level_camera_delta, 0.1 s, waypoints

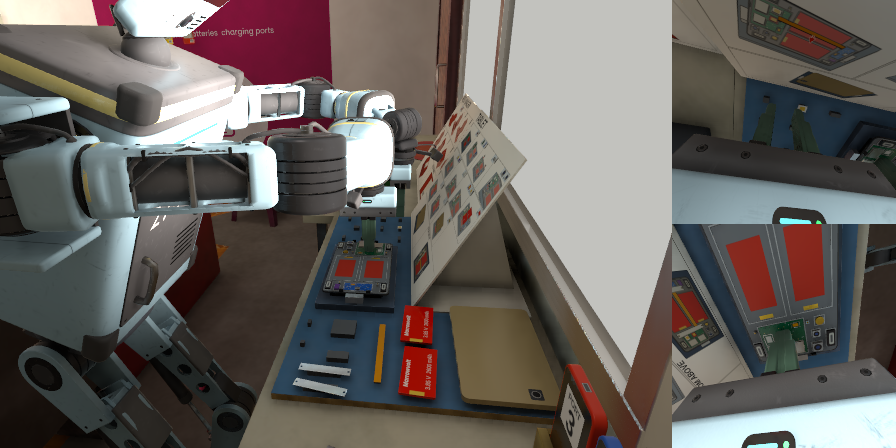R 53 406 809, 1 100 1, -99 1 15, 0. L 142 403 993, 0 100 0, -15 0 -99, 24. Base. Camera 460, -2 40 92, 100 4 0

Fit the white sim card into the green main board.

R500514500499500501500 L502501500500500500500 B500501500
